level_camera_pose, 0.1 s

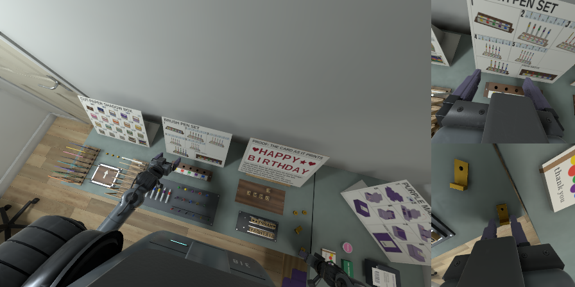R 502 962 -347, 0 100 0, 83 0 -56, 33. L -250 776 173, 18 74 65, 96 0 -26, 94. Base. Camera 1005, 0 95 31, 100 0 0
R625740163500600500583500444033 L438694293518574565596500474094 B500500500

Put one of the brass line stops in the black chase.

R625741163
